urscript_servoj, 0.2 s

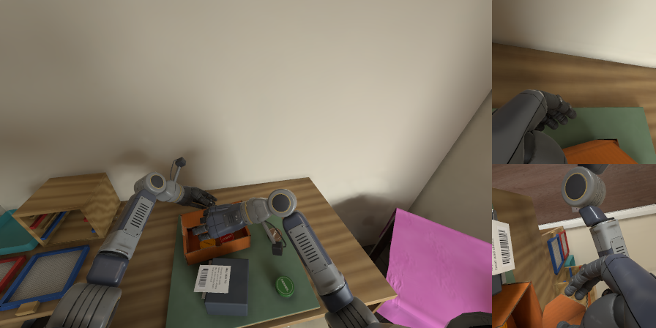R joints 21 32 -36 98 71 -78 -89, 489 20 170, 52 45 -72, -39 88 26, 33, tips 15 24 125, 24 70 126, 6 74 127, -10 40 66, -21 39 59. L joints 8 56 -29 48 60 -72 43, 648 3 115, -29 -81 -51, -86 -2 51, 78, tips 16 -1 124, 21 -94 126, 4 -94 125, -12 -94 122, -27 -95 107. Torso joints 614. Base. Camera 122 -17 644, 81 -16 -57, -19 -98 0
servoj([0.3581, 0.5619, -0.6237, 1.7106, 1.2460, -1.3618, -1.5604]) # right
rq_move(167) # right
set_thumb([0.015, 0.024, 0.125]) # right
set_index([0.024, 0.070, 0.126]) # right
set_middle([0.006, 0.074, 0.127]) # right
set_ring([-0.010, 0.040, 0.066]) # right
set_little([-0.021, 0.039, 0.059]) # right
servoj([0.1377, 0.9819, -0.5028, 0.8309, 1.0385, -1.2604, 0.7503]) # left
rq_move(47) # left
set_thumb([0.016, -0.001, 0.124]) # left
set_index([0.021, -0.094, 0.126]) # left
set_middle([0.004, -0.094, 0.125]) # left
set_ring([-0.012, -0.094, 0.122]) # left
set_little([-0.027, -0.095, 0.107]) # left
set_torso([0.614])
set_base([0.000, 0.000, 0.0000])

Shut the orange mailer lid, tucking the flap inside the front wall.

servoj([0.3564, 0.5670, -0.6229, 1.7055, 1.2515, -1.3644, -1.5715]) # right
rq_move(173) # right
set_middle([0.006, 0.070, 0.126]) # right
servoj([0.1414, 0.9642, -0.5083, 0.8490, 1.0295, -1.2527, 0.7408]) # left
set_thumb([-0.001, -0.001, 0.122]) # left
set_index([0.021, -0.094, 0.125]) # left
set_ring([-0.012, -0.095, 0.122]) # left
set_little([-0.028, -0.096, 0.107]) # left
